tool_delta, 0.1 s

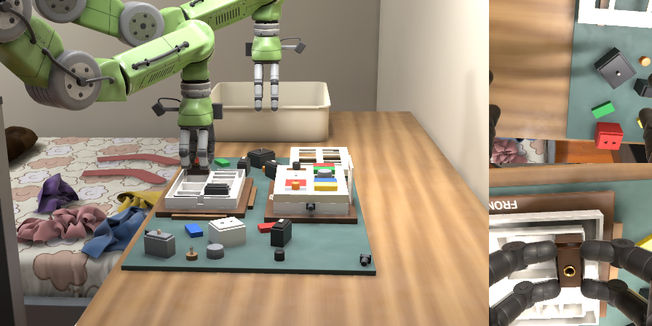R -100 376 1323, 0 100 0, 11 0 99, 16, tips 18 -17 130, 18 15 130, -18 16 131, -18 -16 131. L 48 280 1567, 0 100 0, -5 0 -100, 126, tips 18 74 147, 18 -74 147, -18 -74 147, -18 74 147. Base. Camera 430, 0 27 96, 100 2 0

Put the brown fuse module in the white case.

R500500503500500500485t500506497i500489494m500489494r500513493 L500500500 B500500500
